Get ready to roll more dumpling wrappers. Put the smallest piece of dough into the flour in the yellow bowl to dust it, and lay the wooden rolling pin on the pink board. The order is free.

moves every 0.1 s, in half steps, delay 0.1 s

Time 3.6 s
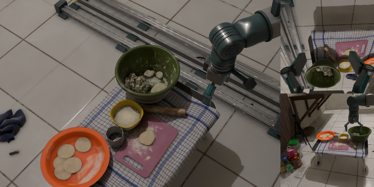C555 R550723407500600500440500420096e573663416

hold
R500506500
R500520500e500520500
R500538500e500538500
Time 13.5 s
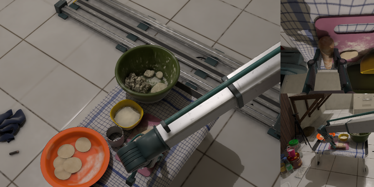C555 R501782382527587542416500554026e507726369

hold
hold
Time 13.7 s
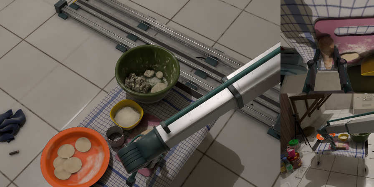C555 R501783383527587542416501554026e507726369

hold
hold
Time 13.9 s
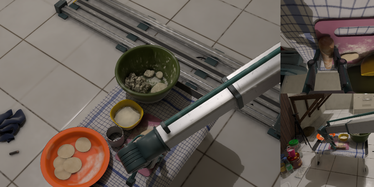C555 R501783383527587542416500554026e507726369

hold
hold
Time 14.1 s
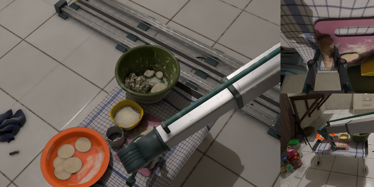C555 R501783383527587542416500554026e507726369

hold
hold
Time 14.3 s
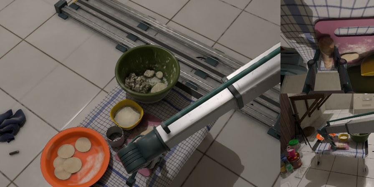C555 R501783383527587542416501554026e507726369

hold
R500500500500500500518
hold
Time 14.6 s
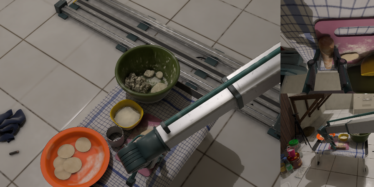C555 R501783383527587542416501554026e507726369

hold
hold
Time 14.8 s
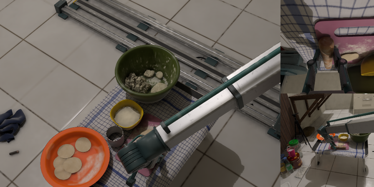C555 R501783382527587542416501554036e507726369

hold
hold
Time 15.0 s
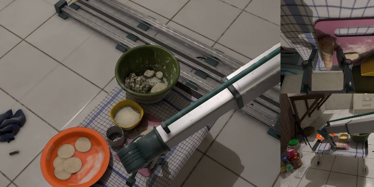C555 R501783382527587542416500554044e507726369

R500494500
R498472502
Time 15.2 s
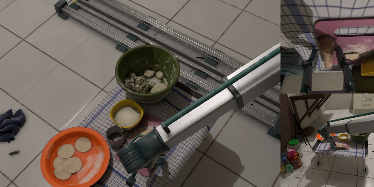C555 R501783382527587542416501554044e507726369

R497442505
R496410520500500502500
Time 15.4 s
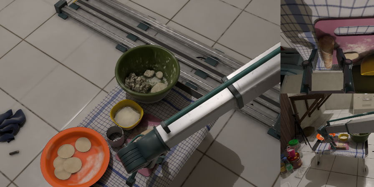C555 R501781383527587542416500554044e507723370

R497390536497500504500
R497388563491500506500
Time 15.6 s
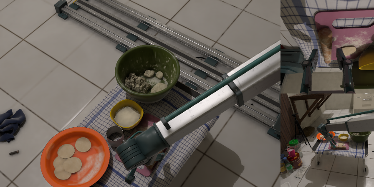C555 R501776383527587542416500554044e507719370

R499396587486502509500
R500414608483502513500
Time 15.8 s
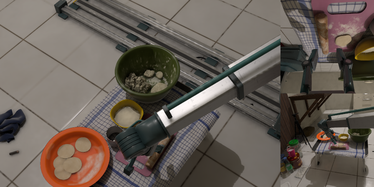C555 R500766388526588540416500554044e508710375

R502432623481502512500
R502450631481502514500
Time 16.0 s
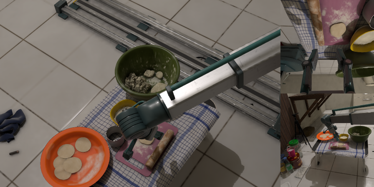C555 R500757398522591534416500554044e511698391

R503462635481502512500
R503472637481502514500
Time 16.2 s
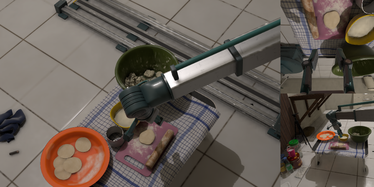C555 R500753407520593530416500555044e513696397

R504478640481500514500
R504486642481500514500
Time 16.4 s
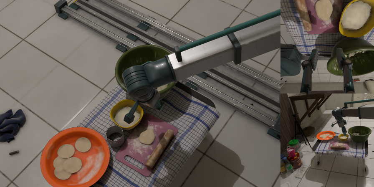C555 R501750421515596523417500555044e517691417

R504490644481502512500
R504496644481502512500
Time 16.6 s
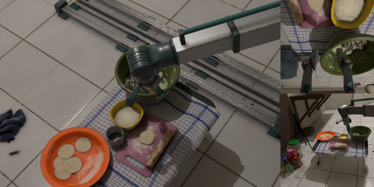C555 R501749430512597519417500555044e518690423

R504500642481502512500
R505510638483502513500
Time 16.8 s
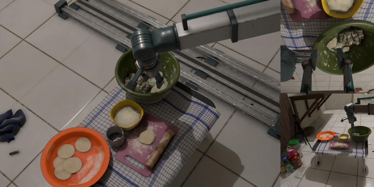C555 R501749444508599512417500556044e522689443

R505522627486502509500
R504540603
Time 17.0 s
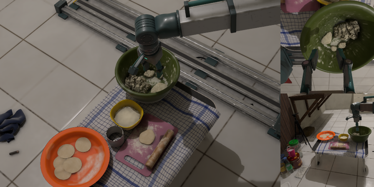C555 R501750456505600507417500556044e524689455

R502548572
R502538541500500502500
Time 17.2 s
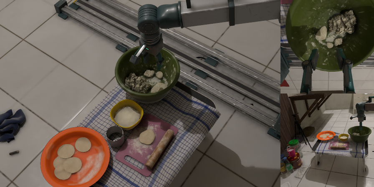C555 R502752463504600504418501557044e524691459

hold
hold
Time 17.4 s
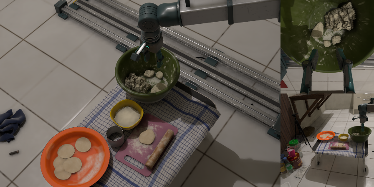C555 R502756468503600504418500557044e525695464

hold
hold
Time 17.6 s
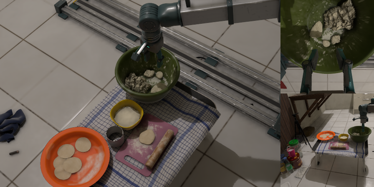C555 R502757468503600504418500557044e525695464

R503522505503508496470
R508544510506520493500
R513566515510532490500
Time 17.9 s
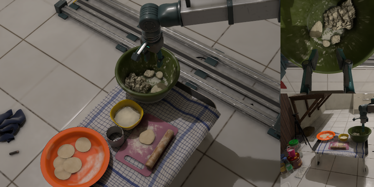C555 R502758468504600505419500558044e524697464

R517574518513538488500
R517578516513538488500
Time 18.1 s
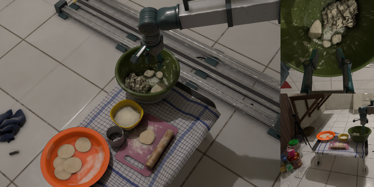C555 R503762469506600506423501564037e524700464

R513578515512534490500
R512574511507524493500
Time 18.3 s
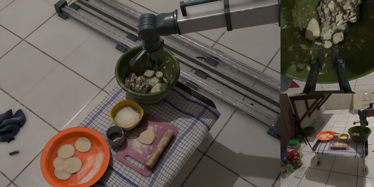C555 R504769471510599509431501572014e523706464

R509566508505512497500
R507552506
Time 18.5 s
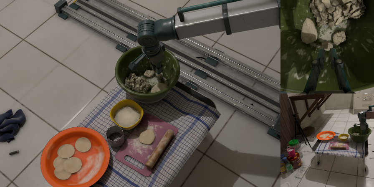C555 R506777472514598511438500578014e522714464

R504538501
R506522493
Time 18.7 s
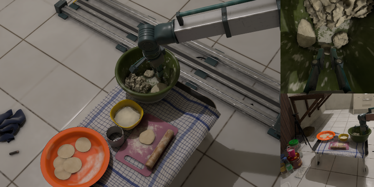C555 R506781472514598511438500579014e522718464

R507510485
R511504478
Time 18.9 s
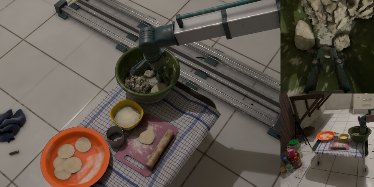C555 R507783472514598511438500579014e522719463

R513502478
R509494484
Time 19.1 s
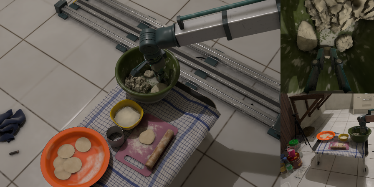C555 R507783470514598511438500579014e523719462

R506486491
R500476502
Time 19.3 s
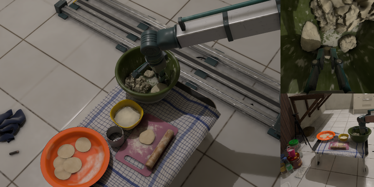C555 R508782469514598511438500579014e524718461

R494472507
R494476509
